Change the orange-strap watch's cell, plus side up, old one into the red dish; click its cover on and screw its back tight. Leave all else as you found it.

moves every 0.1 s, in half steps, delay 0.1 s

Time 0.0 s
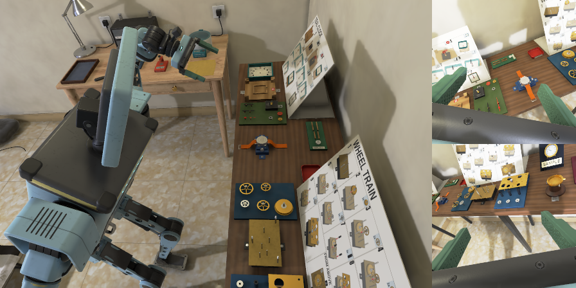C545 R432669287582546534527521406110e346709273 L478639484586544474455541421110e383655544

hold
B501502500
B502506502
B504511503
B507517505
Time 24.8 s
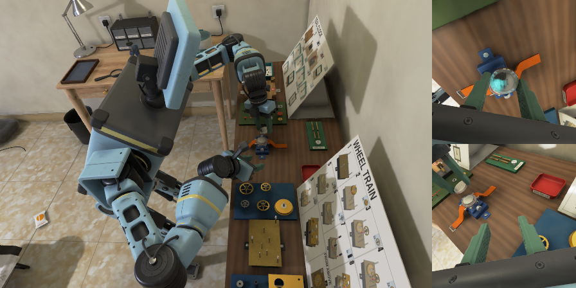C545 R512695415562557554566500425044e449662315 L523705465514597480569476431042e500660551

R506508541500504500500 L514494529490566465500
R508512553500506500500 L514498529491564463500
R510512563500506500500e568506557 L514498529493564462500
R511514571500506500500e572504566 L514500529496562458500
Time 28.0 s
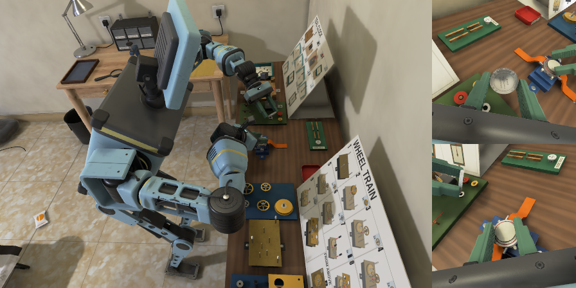C545 R523710457568558544554500416029e486672357 L533705487542558430414500449042e463673587

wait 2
R500496500
R502490499
R504482499
R511480500500502500500
R529482503
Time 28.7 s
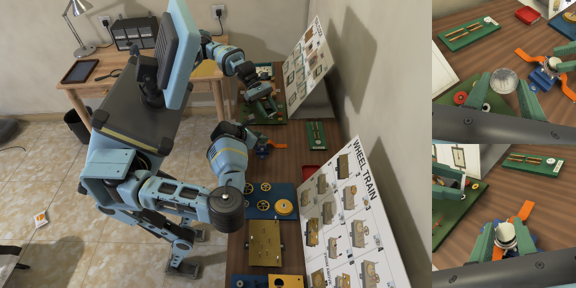C545 R524707457569558544554500416029e486670357 L533705487542558430414500449042e463673587

R551484508500504500500e504484509
R573488509500506500500e507486523
R591494511500506500500e509494527
R598500512500506500500e510504530
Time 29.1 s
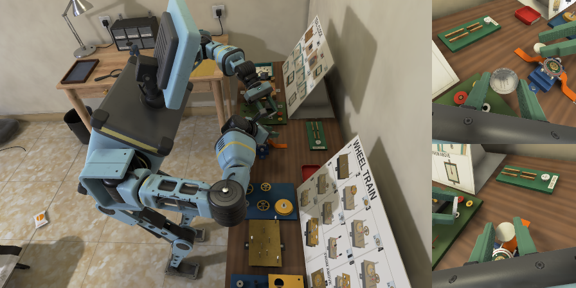C545 R537704458570559541550500414029e487667360 L532705487542558430414500449042e463673587

R598504512502508499500e511504537
R598512512502508499500e511510543
R597518510500508500500e511512549
R590522509500508500500e510514552
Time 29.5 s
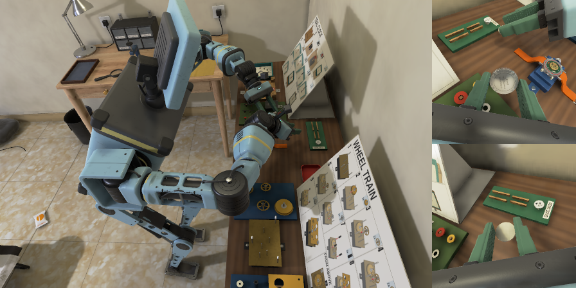C545 R558706460572558537546500411029e489668368 L533705487542558430414500449042e463673587

R579520509500506500500e508514551
R559514507500504500500e503510540
R536510505
R517506504
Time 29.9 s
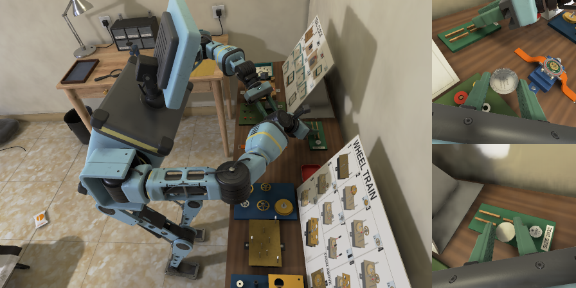C545 R574709461573559534542500409029e491671378 L533705487542557430414500449042e463673587

R504504500
hold
hold
R507502501
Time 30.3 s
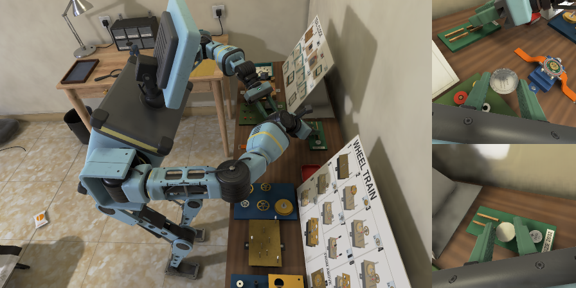C545 R575710461573559534542500409029e491672380 L533705487542558430414500449042e463672587

R515508500
R515516500
R513520501
R507520501502502499500
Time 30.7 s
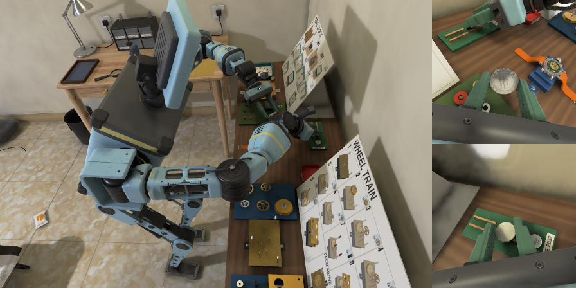C545 R577712461573559534542500409029e491673382 L533705487542558430414500449042e463672587

R502516499
R500510500
R501508497498500501510
hold
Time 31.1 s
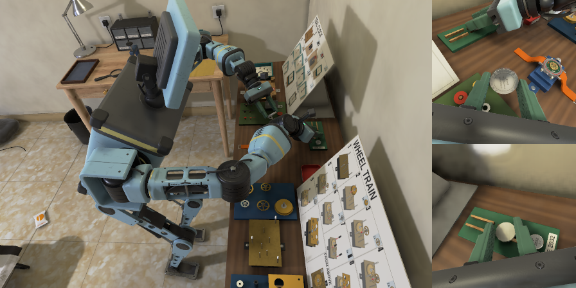C545 R578714461574558534542500409032e491675383 L532705487542558430414500449042e463672587

R500502500500500500500
hold
hold
hold
R502498499
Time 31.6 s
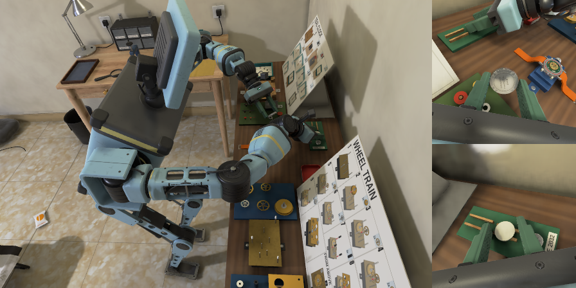C545 R578715461574558534542500409039e491675383 L532705487542558430414500449042e463672587

R500492500
R496482500
R487476499500498500500
R468474496
